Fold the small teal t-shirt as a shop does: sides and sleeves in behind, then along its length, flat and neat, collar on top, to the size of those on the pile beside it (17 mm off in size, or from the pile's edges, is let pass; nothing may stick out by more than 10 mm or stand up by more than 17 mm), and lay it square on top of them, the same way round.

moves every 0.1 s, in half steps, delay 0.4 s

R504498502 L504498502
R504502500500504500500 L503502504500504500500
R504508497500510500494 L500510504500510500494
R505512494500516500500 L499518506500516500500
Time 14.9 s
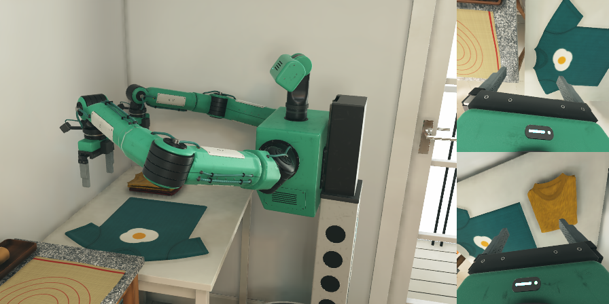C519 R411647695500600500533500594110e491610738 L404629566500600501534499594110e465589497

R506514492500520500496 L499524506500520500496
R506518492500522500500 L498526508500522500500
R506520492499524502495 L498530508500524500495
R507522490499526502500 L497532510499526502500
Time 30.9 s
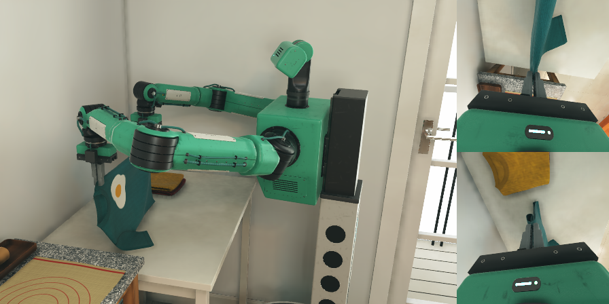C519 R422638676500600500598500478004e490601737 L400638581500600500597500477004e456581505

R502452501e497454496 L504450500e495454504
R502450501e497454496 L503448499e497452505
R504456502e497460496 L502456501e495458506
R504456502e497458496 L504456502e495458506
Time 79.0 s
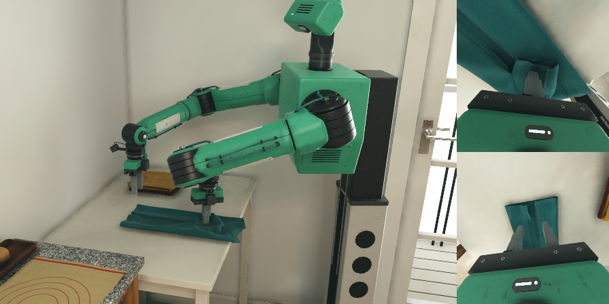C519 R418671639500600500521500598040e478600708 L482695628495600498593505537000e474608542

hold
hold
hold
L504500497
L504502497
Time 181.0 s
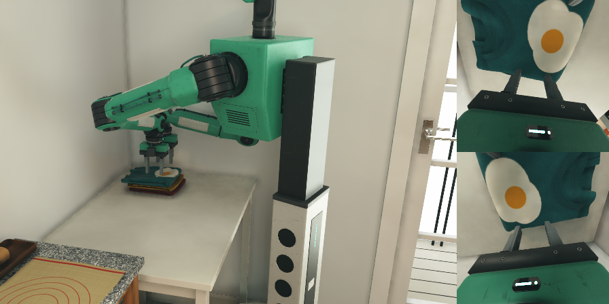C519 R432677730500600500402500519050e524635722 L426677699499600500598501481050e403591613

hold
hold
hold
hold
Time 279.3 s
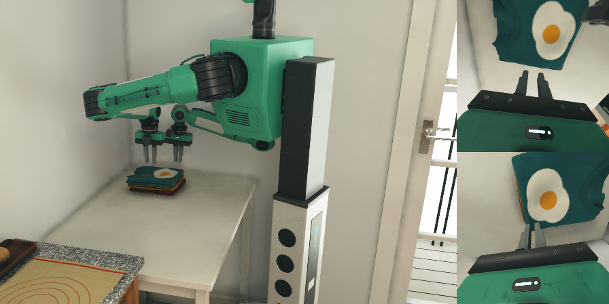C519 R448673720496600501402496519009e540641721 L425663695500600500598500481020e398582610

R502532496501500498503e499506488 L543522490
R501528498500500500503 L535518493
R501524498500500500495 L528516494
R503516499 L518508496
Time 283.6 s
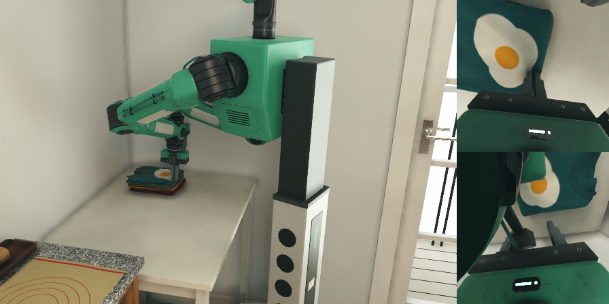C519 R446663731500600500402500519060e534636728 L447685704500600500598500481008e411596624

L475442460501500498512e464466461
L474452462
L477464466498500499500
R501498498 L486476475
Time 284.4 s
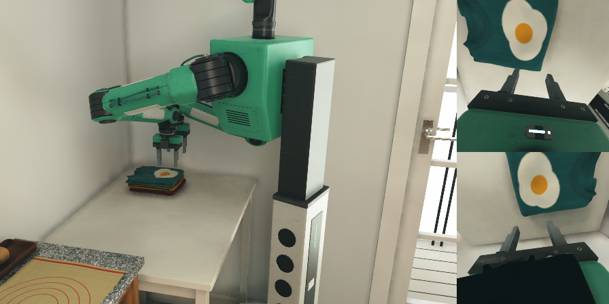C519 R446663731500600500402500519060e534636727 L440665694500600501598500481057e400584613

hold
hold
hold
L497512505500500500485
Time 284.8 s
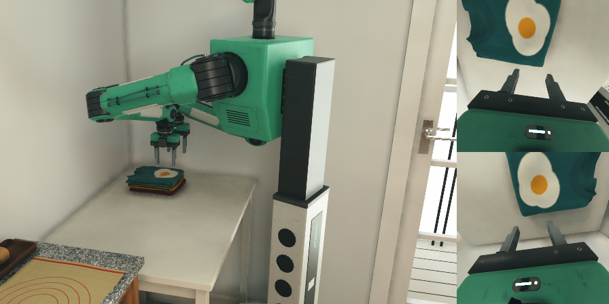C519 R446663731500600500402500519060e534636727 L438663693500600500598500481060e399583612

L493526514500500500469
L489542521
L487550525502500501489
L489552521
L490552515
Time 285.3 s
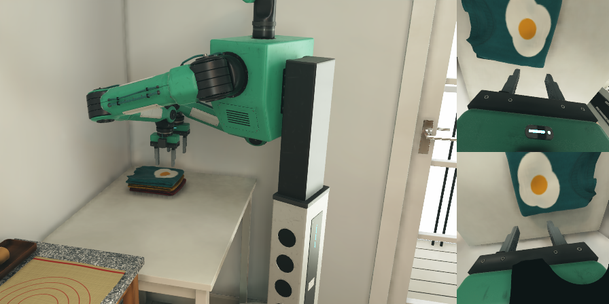C519 R446663731500600500402500519060e534636727 L438665693500600500598500481044e400584612

L494546508
L498538504
L500528500e511512510
L501522498
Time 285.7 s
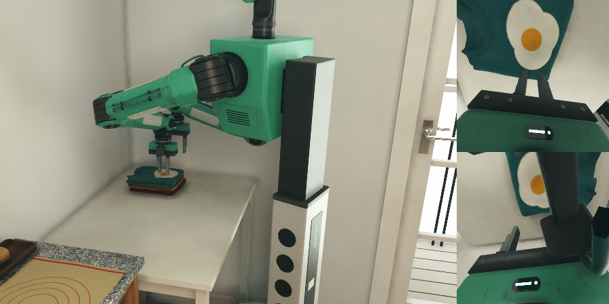C519 R446663731500600500402500519060e534636727 L435677699500600500598500481022e404591616

L501514498
L501512498
hold
L501506498
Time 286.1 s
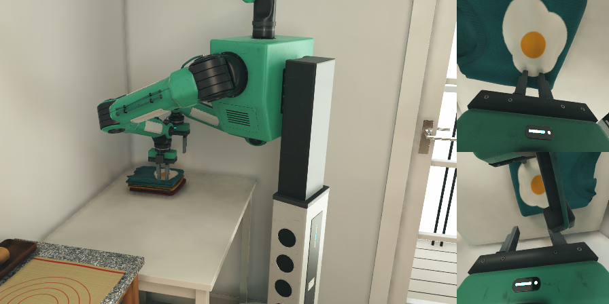C519 R446663731500600500402500519060e534636727 L434684700500600500598500481022e407594617

hold
hold
L502500496
L502492496500500500503
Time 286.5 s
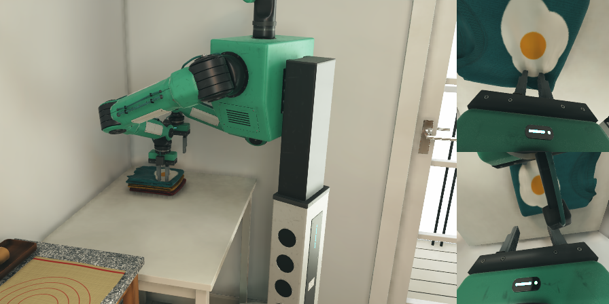C519 R446663731500600500402500519060e534636727 L435685700500600501598500481022e407594618

L500476496500500500503
L500458496498500499515
L503440490
L506432483500500500516
L510432476e475460483
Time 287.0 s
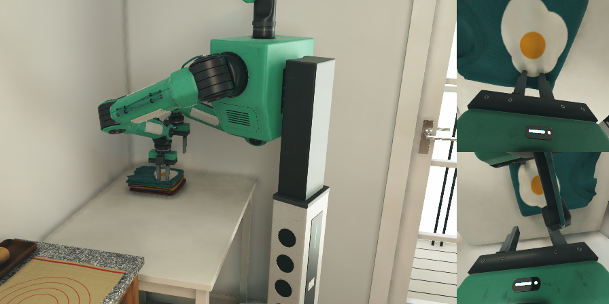C519 R446663731500600500402500519060e534636727 L435683699500600501598500481025e406593617

L515440471500500500510
L513452475
L512466481
L508482488
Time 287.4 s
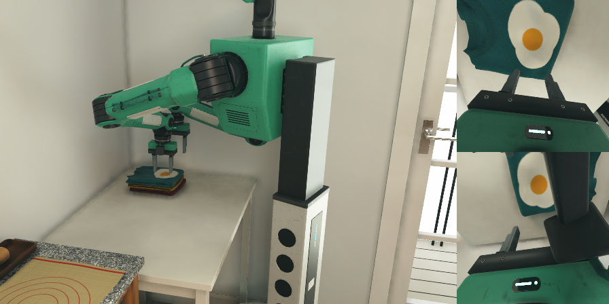C519 R446663731500600500402500519060e534636727 L435672697500600500598500481056e403589615

L503492495
hold
hold
R500486487500500504507e503492513 L501488485500500504506
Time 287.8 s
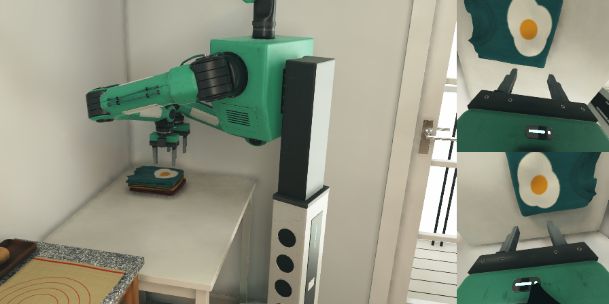C519 R446663731500600500402500519060e534636727 L438663693500600500598500481066e399583612

R499472475503500508518e508486524 L501474471503500508515
R500462464503500513500e510480534 L500462460503500513500
R503458454502500514514e512478538 L500458451502500514511
R503454450503500515500e510474541 L501454445503500517500
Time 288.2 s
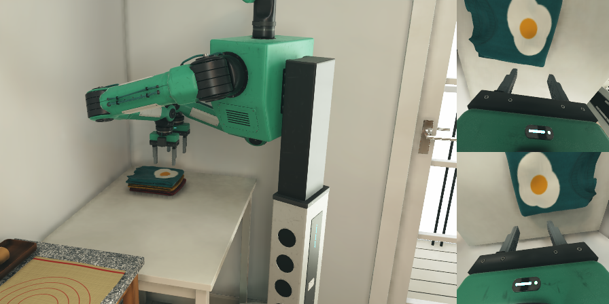C519 R446663730499600500402499519067e534636727 L438662692499600500598501481071e399582611

R501498498500500500507 L501498498500500500507
hold
hold
L502498501
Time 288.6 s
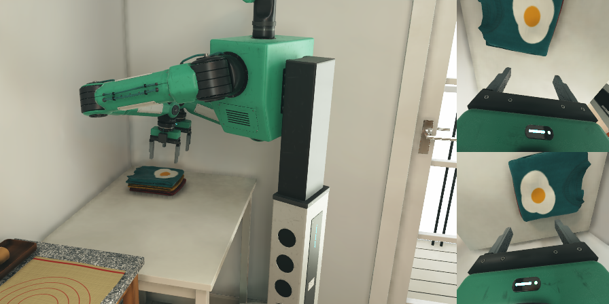C519 R446657724492600502402492519092e537633733 L437653682489599503598512481092e395576605

hold
R503498499
B495500500
B483500500
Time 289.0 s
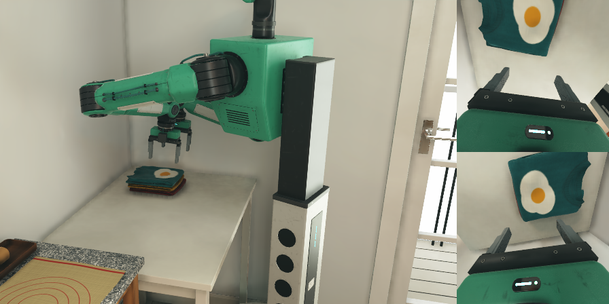C519 R445657724492600501402492519099e536633732 L437656685492600502598508481099e396578607

B467500499
B454500499
B446500499
B444500500
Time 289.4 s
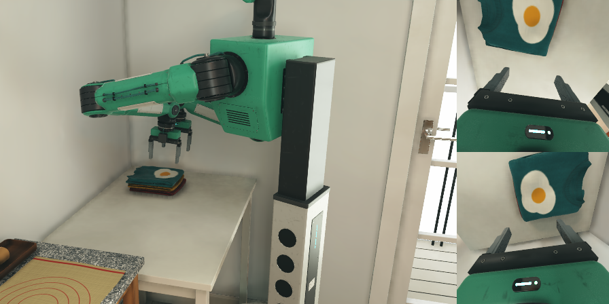C519 R447658723493600501402493519099e539633731 L439657685493600501598508481099e398578605

B448500500
B460500500
B475500499
hold
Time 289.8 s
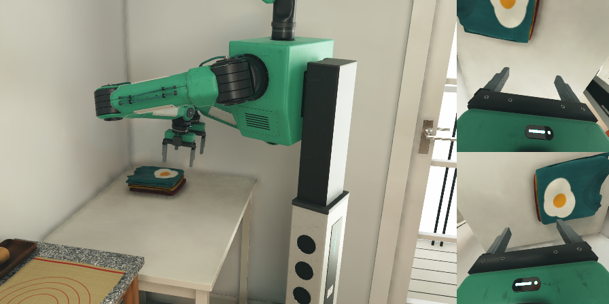C519 R466656710492600501402492519099e557633719 L458656671492600502598508481099e415578594

hold
hold
hold
hold
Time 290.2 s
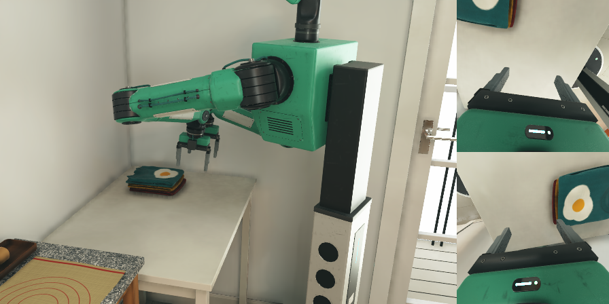C519 R476656704492600501402492519099e565633712 L467656665492600502598508481099e425578587

hold
hold
hold
hold
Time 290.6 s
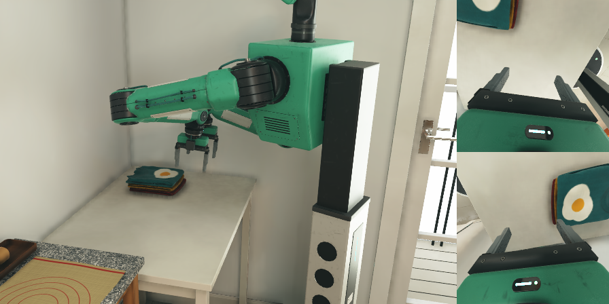C519 R474657705492600501402492519099e566633712 L466656666492600502598508481099e425578587

hold
hold
hold
hold
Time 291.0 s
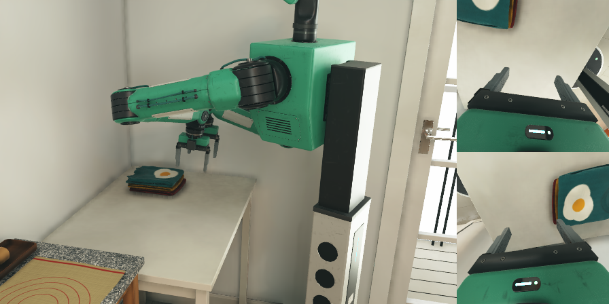C519 R475657704492600501402492519099e566633712 L467656665492600502598508481099e425578587

hold
hold
hold
hold
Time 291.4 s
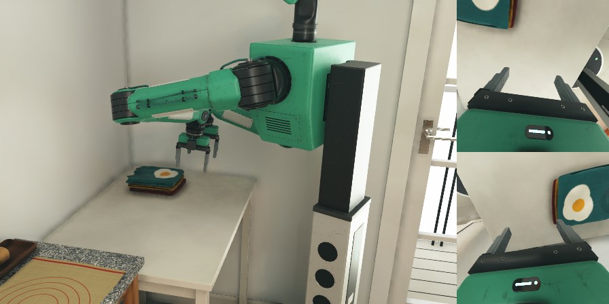C519 R475657704492600501402492519099e566633712 L467656665492600502598508481099e425578587

hold
hold
hold
hold
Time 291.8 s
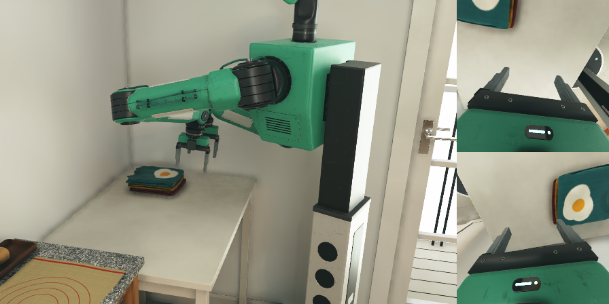C519 R475657704492600501402492519099e566633712 L467656665492600502598508481099e425578587

hold
hold
hold
hold
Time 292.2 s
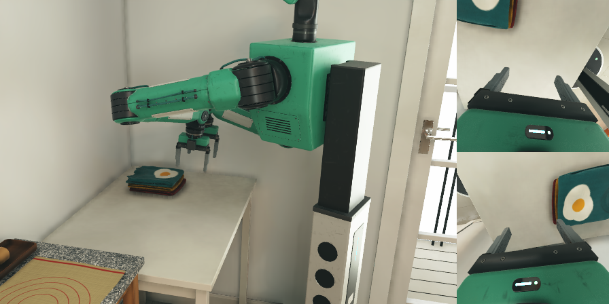C519 R475657704492600501402492519099e566633712 L467656665492600502598508481099e425578587

done
